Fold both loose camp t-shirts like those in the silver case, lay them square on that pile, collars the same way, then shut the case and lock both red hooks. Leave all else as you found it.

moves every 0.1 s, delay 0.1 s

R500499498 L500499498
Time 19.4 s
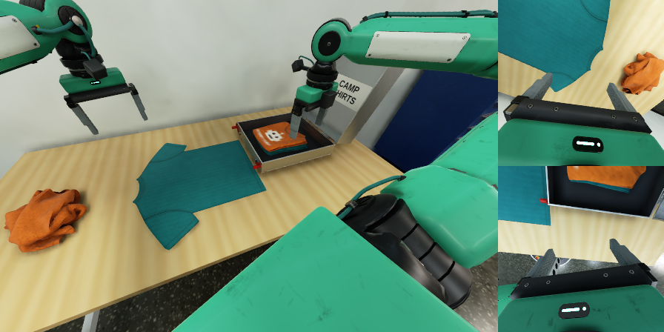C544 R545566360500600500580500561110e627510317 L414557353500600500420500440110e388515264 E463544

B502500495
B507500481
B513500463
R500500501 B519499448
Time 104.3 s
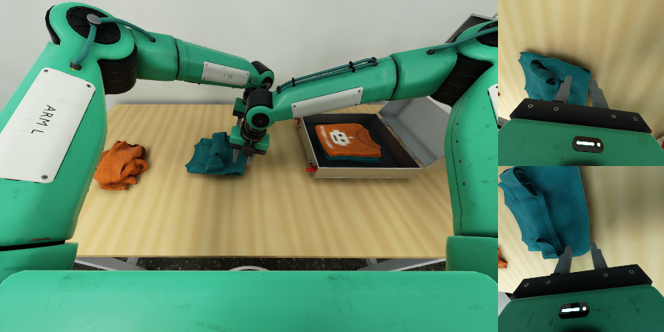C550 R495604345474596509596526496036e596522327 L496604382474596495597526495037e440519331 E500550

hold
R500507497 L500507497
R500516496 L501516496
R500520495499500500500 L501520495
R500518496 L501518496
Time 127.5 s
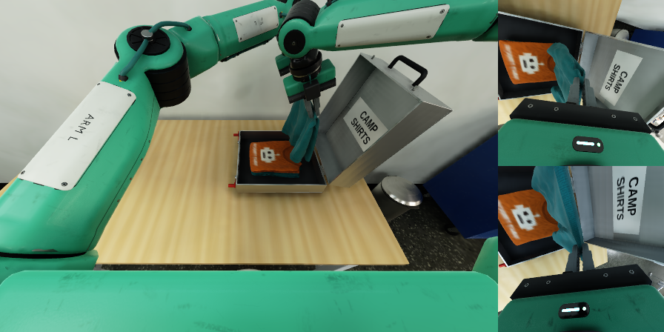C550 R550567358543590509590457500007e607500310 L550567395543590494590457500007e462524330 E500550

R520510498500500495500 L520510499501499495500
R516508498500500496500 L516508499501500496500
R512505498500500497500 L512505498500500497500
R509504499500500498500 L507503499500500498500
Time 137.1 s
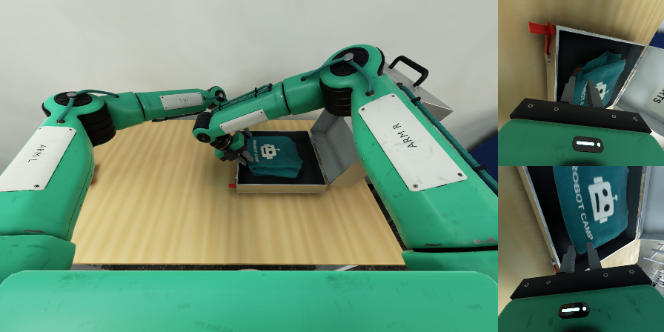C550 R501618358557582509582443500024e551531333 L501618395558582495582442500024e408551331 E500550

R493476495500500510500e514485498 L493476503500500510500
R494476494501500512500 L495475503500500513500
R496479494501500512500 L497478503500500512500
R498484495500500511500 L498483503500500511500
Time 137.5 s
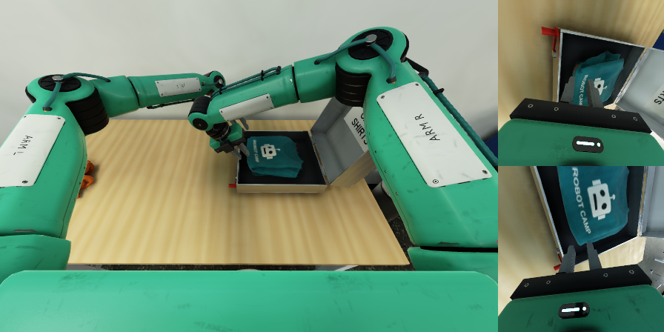C550 R497609357546588509588453500024e556525332 L497609397547588495588453500024e410541331 E500550

R500491497 L499491502
R501497498500500502500
L499499499
R500499499
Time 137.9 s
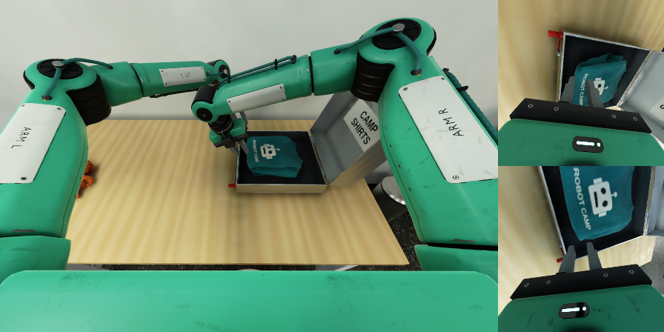C550 R496604355537592509593462500024e561523332 L496605398538592495593462500024e414536332 E500550

hold
hold
hold
L502499499
hold
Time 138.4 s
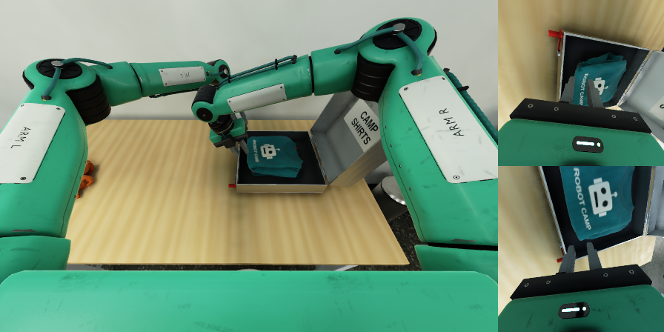C550 R496604355538592509593462500024e562523332 L496604398538592495592462500024e414536332 E500550

hold
hold
B500502500
B500508500
B500518500
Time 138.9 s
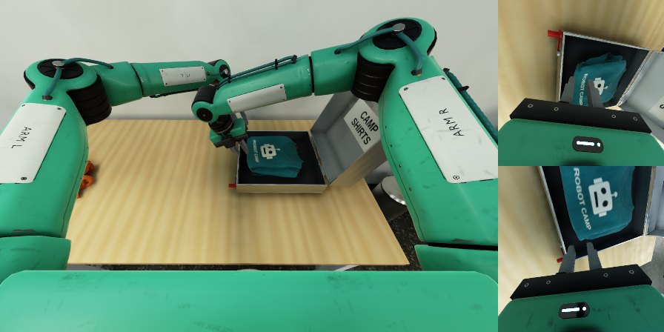C550 R496604355537592509593462500024e562523332 L496604398538592495592462500024e414536332 E500550

B500528500
B500536500
B500544500
B500552500
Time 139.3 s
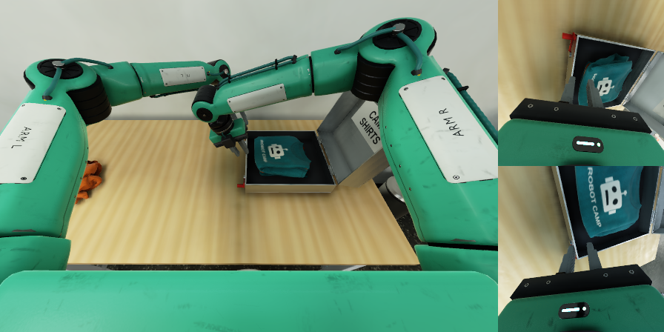C550 R496604355537592509593463500024e561523332 L496604398538592495593462500024e414536332 E500550

B500558500
B500563500
B500566500
B500570500
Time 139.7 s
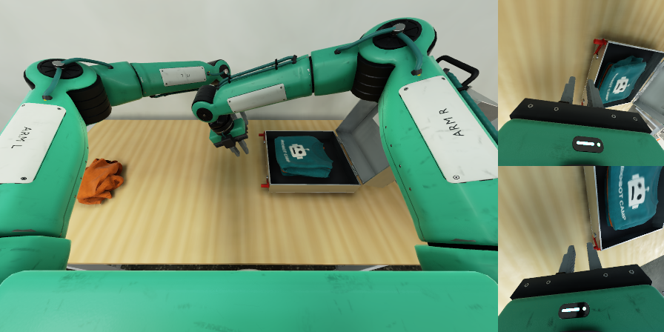C550 R496604355537592509593462500024e562523332 L496604398538592495592462500024e415536332 E500550

B500571500
B500571500
B500569500
B500566501
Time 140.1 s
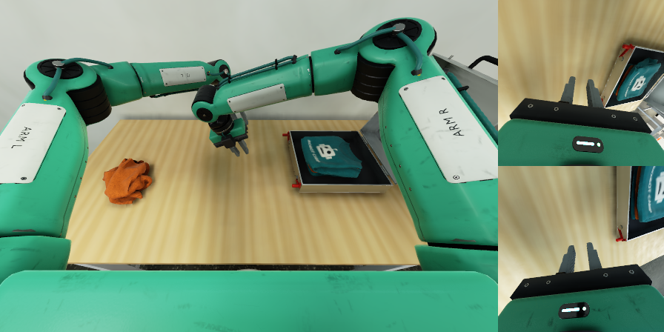C550 R496604355538592509593462500024e562523332 L496604398538592495592462500024e415536332 E500550

B500562501
B500557500
B500551500
B500544500
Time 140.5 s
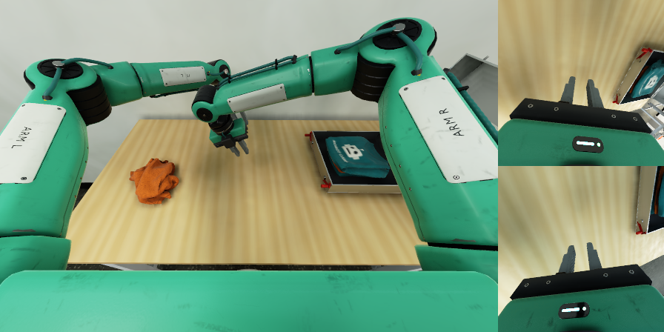C550 R496604355538592509593462500024e562523332 L497604398538592495592462500024e415536332 E500550

B500535500
B500526500
B500517500
hold
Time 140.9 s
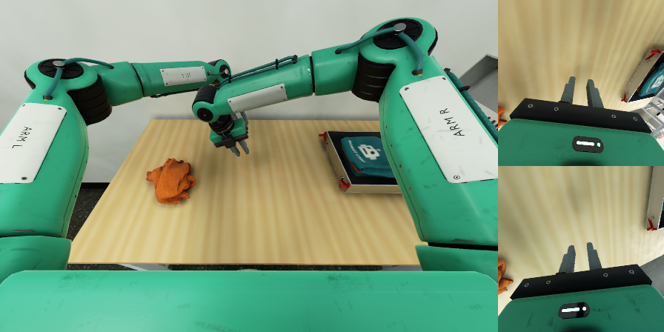C550 R497604355538592509593462500024e563523332 L497604398538592495592462500024e416536332 E500550

hold
hold
hold
hold
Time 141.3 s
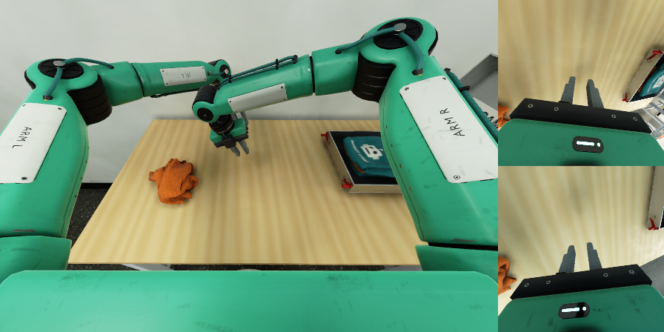C550 R496604355537592509593462500024e562523332 L497604398538592495593462500024e415536332 E500550

R506498497500500501500 L492498495501501501503
R515496494500500502504 L485497491501503502505
R525494491499500504500 L475495487501505504500
R531492489499500506504 L466494484502507505503
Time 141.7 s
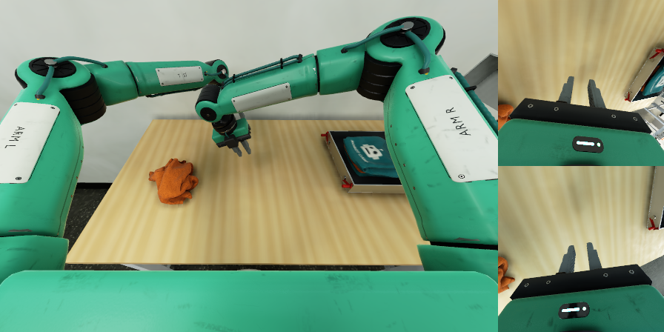C550 R499604354536593509593464500027e566522332 L493604396537593495593463498029e412535331 E500550

R537491487499501507500 L458493481503509506500
R540491486498501506504e551494489 L454493479503509507504
R541491485498501506500 L452493478502509507500
R541491485498500507503 L453493478502510507503
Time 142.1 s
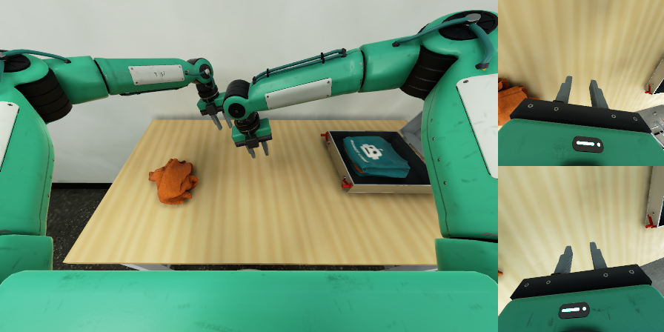C550 R514601350528596507596472500035e586519329 L476602389528596495595471486036e398530325 E500550

R541491485498500507500 L453493478502510507500e471490480
R542491485498501507504 L453493478502509507504e471490478
R542490485498501507500 L452493478503509507500e471492477
R541490485498501507503 L452493478503510507503e472494476
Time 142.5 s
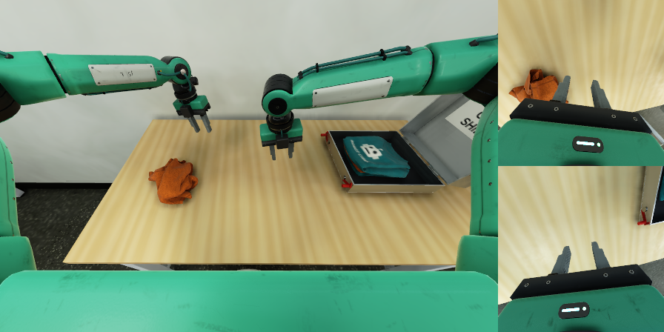C550 R531597344518598505598482500042e609519320 L456599380518598495594481472043e384526315 E500550

R541491485498500507500 L452493478502510507500
R541491486498500506503 L453493478502509507503
R539492487498500506500e539508465 L456493480502508507500
R534493488498500505500 L461494482502508506500
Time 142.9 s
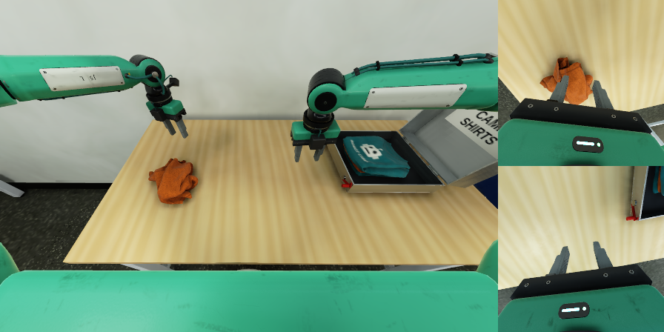C550 R549593338507600502600493500048e631523306 L435596371508600498591492458049e371524303 E500550

R526494490499501504500 L470496486502506505500
R518495493499501503500 L479497491501504503500
R509497497 L489498495
R503499499
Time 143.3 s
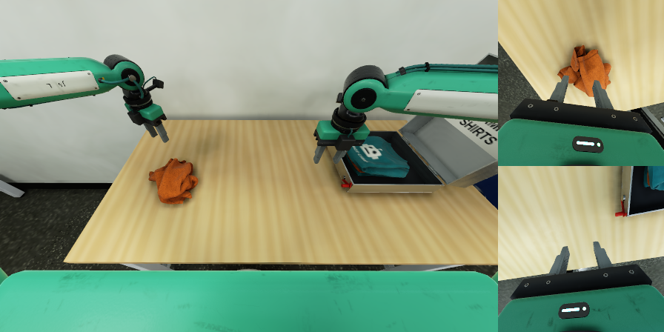C550 R560591335500600500600500499048e643526294 L422595366501600500587499450049e363524295 E500550

hold
hold
hold
hold
L500499499
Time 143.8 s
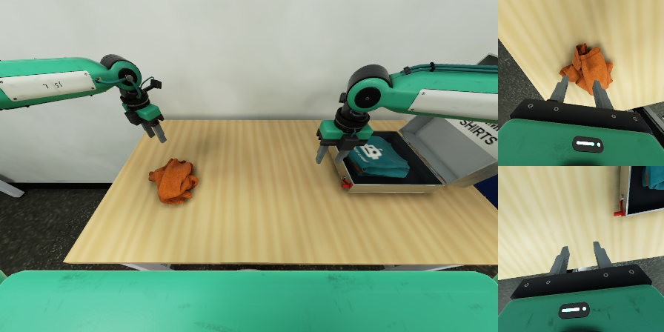C550 R561591335500600500600500499048e644526293 L421595365501600500586499450049e363524294 E500550

L499499499
hold
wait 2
L501505501500497500500
L502513502500492500497
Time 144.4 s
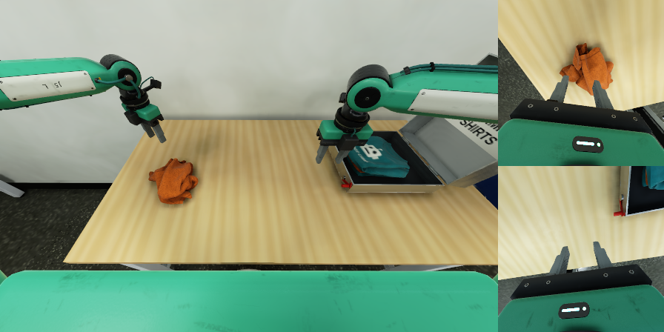C550 R561591335500600500600500499048e644526293 L421595365501600500586499450049e363525294 E500550

L502521504500487501500
L503525505500485501500e507504511
L504527505501484500500e508505512
L504527505501483500496e507506511
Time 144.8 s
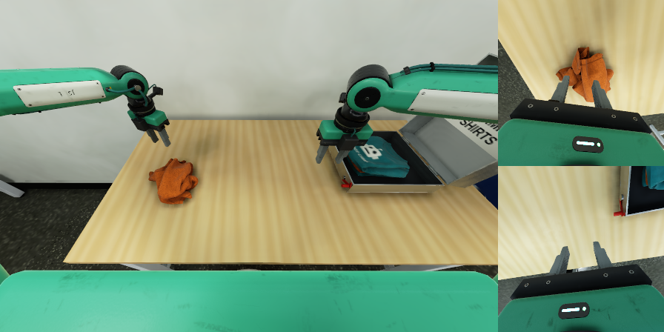C550 R561591335500600500600500499048e644526293 L422603367500600499594500465046e364526297 E500550

L503527505501483500500
L503526505500483500500
L502522504500486500500
L502516503501490500500
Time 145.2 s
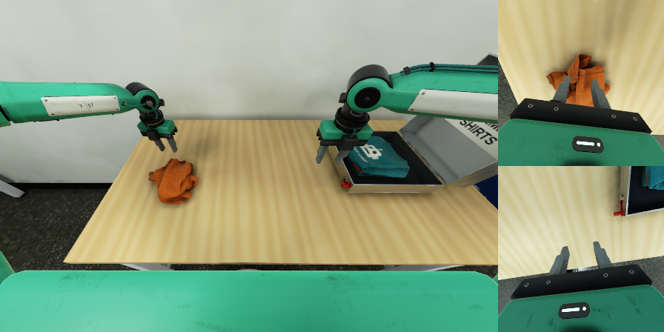C550 R561591335500600500600500499048e644526293 L423615370500600500599500489042e367529301 E500550

L502508501501495500500
R500499498 L501502499500498500500
hold
hold
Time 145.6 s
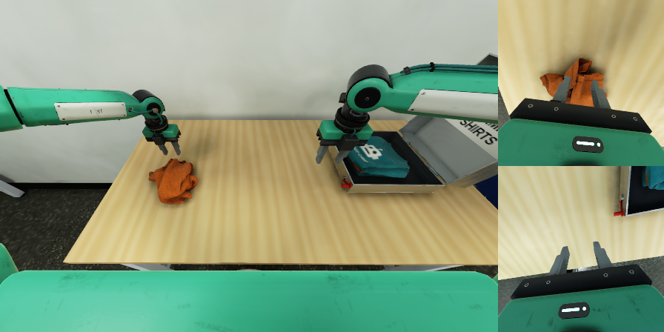C550 R561591335500600500600500499048e644526293 L424620371500600500600500499042e368531303 E500550

L499499499500502500500
L497499498500505500500
L496499498500508500500
L495499497500510500500
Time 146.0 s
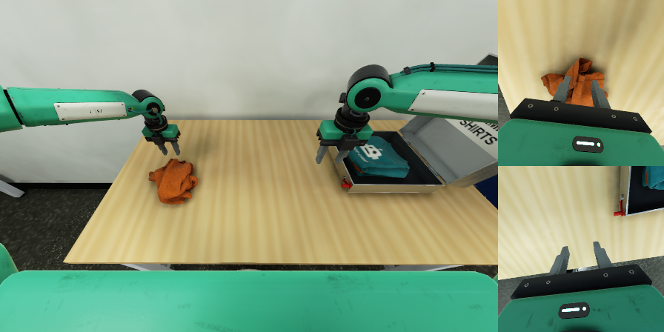C550 R561591334500600500600500499048e644526293 L423620371500600500600500496042e368531303 E500550

L493499497500513500500
L492499496501515500497
L492499496501516500500
L492499496500516500500
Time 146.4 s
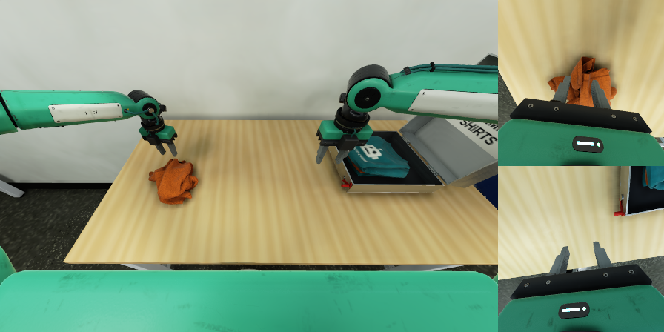C550 R561591334500600500600500499048e644526293 L420620370500600500597500478039e366532301 E500550

L492499496500516500500e498501498
L492499496500515500500e497499496
L492499496500515500500
L493499496500516500500
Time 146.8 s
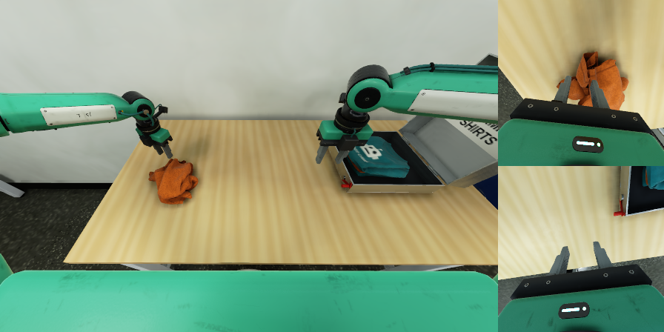C550 R561591334500600500600500499048e644526293 L417620368500600501590500455039e364533298 E500550

L493499496500516500500
L493499496500516500500
L493499496500515500500
L494499496500515500500
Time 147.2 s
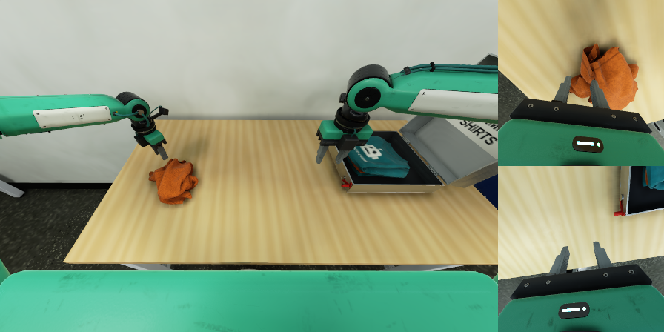C550 R561591335500600500600500499048e644526293 L414619367500600501576500435039e361534296 E500550

L494500496500516500500
L494500495500516500500
L495499495500515500500
L495498496500515500500e499498498
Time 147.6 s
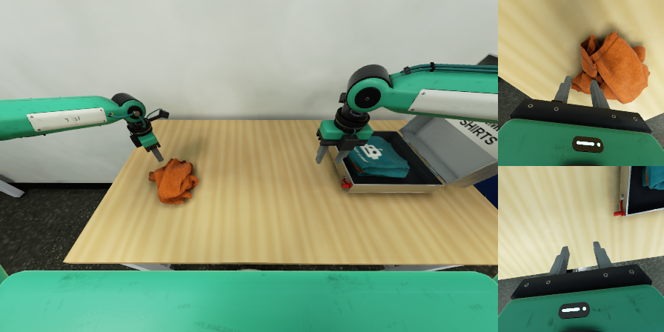C550 R561591335500600500600500499048e644526293 L411620366500600500560500420039e359535293 E500550

L495499496500515500500
L495499496500515500500
L495499495500515500500
L495499496500515500500
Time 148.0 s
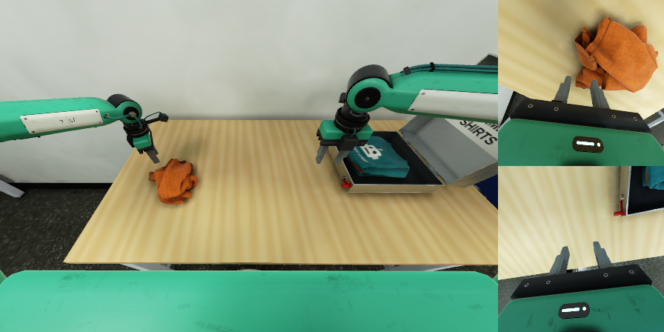C550 R561591335500600500600500499048e644526293 L409620364500600500540500408039e358535291 E500550

L495502496500515501500
L495506495500516501500
L496512494500518500500
L496518495500517500500
